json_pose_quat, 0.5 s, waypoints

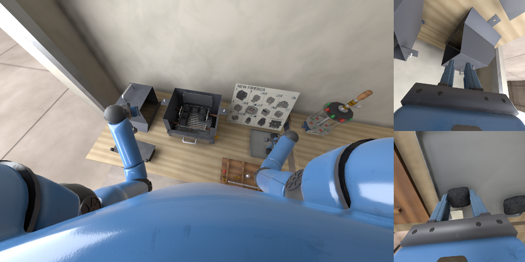R 376 -534 32, -1 0 -100, 98 -22 -1, 48. L 555 316 316, 63 11 -77, -17 99 0, 26. Base. Camera 95 -4 905, 48 -3 -88, -6 -100 0
{"right": {"position": [0.376, -0.534, 0.032], "rotation": [0.002, -0.780, -0.625, 0.003], "gripper": 0.048}, "left": {"position": [0.555, 0.316, 0.316], "rotation": [0.340, -0.081, 0.936, 0.029], "gripper": 0.026}, "base": [0.000, 0.000, 0.000]}

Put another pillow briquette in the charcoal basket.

{"right": {"position": [0.460, -0.498, 0.173], "rotation": [-0.083, -0.703, -0.706, -0.019], "gripper": 0.044}}
